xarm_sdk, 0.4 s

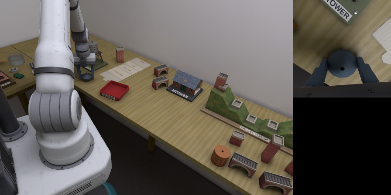R 285 466 826, 0 -1 -100, 90 -43 1, 56. Base. Camera 24 -453 1430, 46 63 -63, 84 -55 6
arm.set_servo_cartesian([285.5, 466.5, 826.0, 179.7, 0.2, 64.3])
arm.set_gripper_position(434)
base.move(0.0, 0.0, 0.0)

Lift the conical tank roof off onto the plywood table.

arm.set_servo_cartesian([285.3, 466.5, 810.6, 179.7, 0.1, 64.2])
arm.set_gripper_position(365)
